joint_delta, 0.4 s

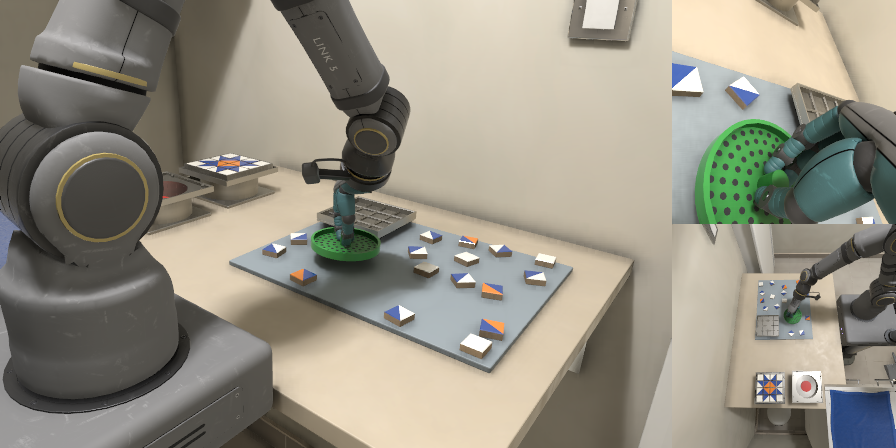R joints 7 18 -4 124 66 35 -112, 447 26 47, 0 0 -100, 68 73 0, 8, tips 13 27 104, 18 49 105, 3 48 106. Torso joints 573. Base. Camera -130 -400 346, 74 57 -36, 62 -78 3

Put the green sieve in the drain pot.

R378460550476426433703492t501513495i500493498m501495497 B500500500
